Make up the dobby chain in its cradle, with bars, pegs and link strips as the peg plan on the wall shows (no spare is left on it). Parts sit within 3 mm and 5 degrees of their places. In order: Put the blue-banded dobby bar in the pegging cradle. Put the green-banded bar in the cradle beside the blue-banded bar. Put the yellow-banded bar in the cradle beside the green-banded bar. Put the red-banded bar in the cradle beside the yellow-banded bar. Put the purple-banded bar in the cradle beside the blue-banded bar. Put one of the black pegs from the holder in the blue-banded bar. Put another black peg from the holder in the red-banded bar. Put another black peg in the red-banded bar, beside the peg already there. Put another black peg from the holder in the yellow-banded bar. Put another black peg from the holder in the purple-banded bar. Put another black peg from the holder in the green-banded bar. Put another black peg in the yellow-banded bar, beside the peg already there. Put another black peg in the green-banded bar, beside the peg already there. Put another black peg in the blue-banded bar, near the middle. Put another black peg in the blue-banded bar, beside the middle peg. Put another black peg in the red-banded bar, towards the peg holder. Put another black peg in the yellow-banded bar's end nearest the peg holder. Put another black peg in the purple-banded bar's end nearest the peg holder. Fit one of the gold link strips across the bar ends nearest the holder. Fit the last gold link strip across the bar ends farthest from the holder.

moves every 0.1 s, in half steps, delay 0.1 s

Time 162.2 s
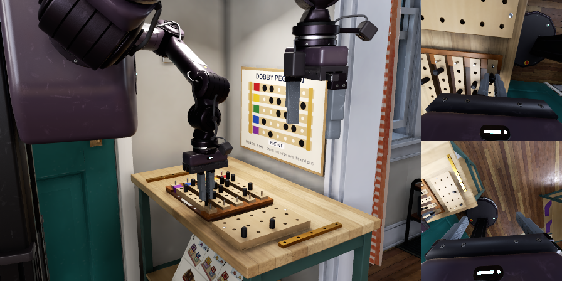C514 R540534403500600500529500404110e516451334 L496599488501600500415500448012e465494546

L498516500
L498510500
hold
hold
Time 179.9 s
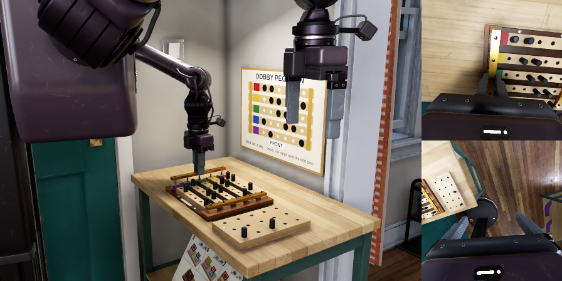C514 R540534403500600500529500404110e516451334 L490598539500600500552500414015e426493554

L498504496
L498504498
hold
hold
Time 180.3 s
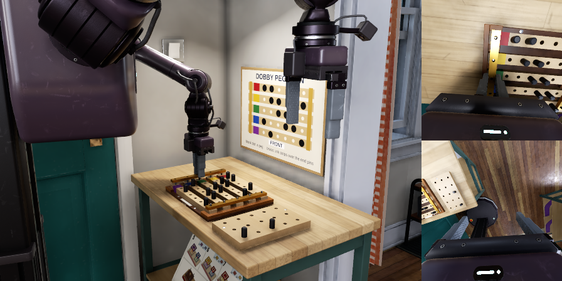C514 R540534403500600500529500404110e516451334 L490600539500600500551500414015e427494554

hold
L498502498
L498508498
L498508498
L498506498
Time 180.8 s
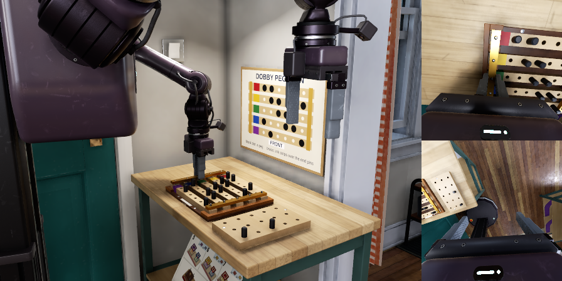C514 R540534403500600500529500404110e516451334 L490601539500600500551500414015e428494554

hold
hold
L498500498500500500510
L498500498500500500509
hold
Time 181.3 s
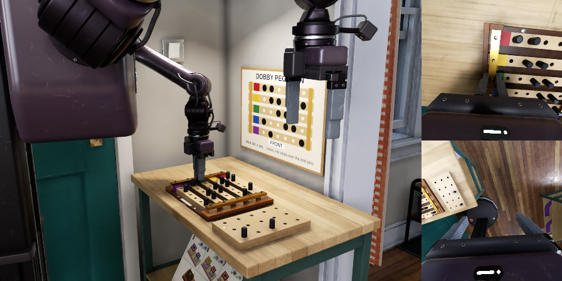C514 R540534403500600500529500404110e516451334 L489602539500600500551500414015e428494554

hold
L500494498
L500478498
L498458496502500500540
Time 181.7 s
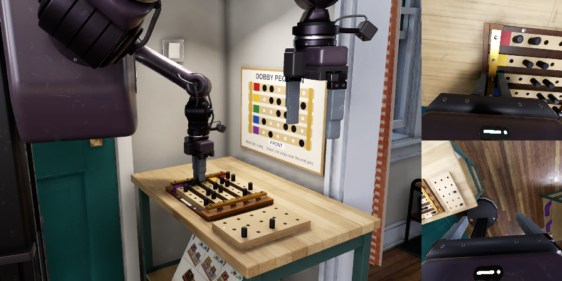C514 R540534403500600500529500404110e516451334 L490602539500600500551500414024e427494554

L501440490502500500540
L508428483500500500540
L515424467500500500540
L520428458
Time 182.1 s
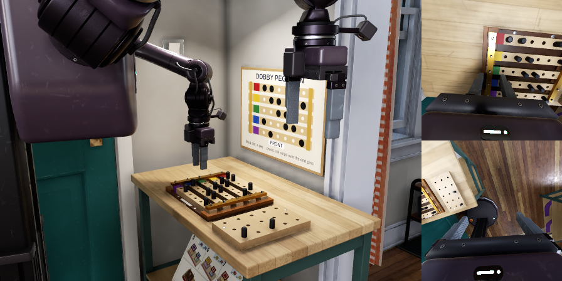C514 R540534403500600500529500404110e516451334 L491588536500600500552500414051e425492554

L517444463
L510464475
L503482486
hold
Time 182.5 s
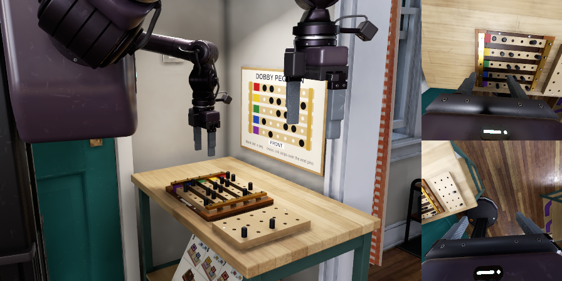C514 R540534403500600500529500404110e516451334 L495577530500600501551500414070e428490554

hold
hold
hold
hold
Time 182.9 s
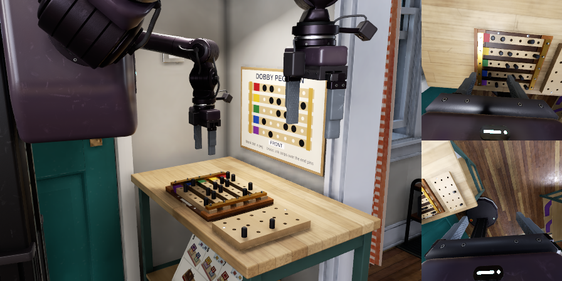C514 R540534403500600500529500404110e516451334 L494577530500600500551500414070e428490554

hold
hold
hold
hold
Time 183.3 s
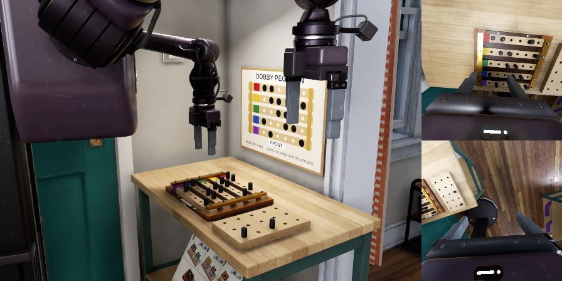C514 R540534403500600500529500404110e516451334 L495577530500600500551500414070e428490554

hold
hold
hold
hold
